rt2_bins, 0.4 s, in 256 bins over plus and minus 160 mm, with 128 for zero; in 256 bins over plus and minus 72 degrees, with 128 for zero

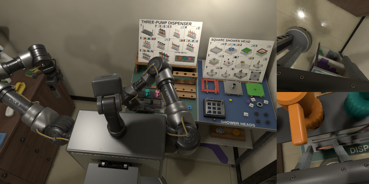R 454 2 908, 49 -2 -87, -4 -100 0, 54. L 381 420 1166, 0 0 -100, 99 16 0, 110. Base. Camera -260 -150 2057, 58 11 -81, 11 -99 -6

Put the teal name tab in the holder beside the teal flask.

0 129 127 198 128 128 128 130 128 128 128 128 128 128 0 128 128 128
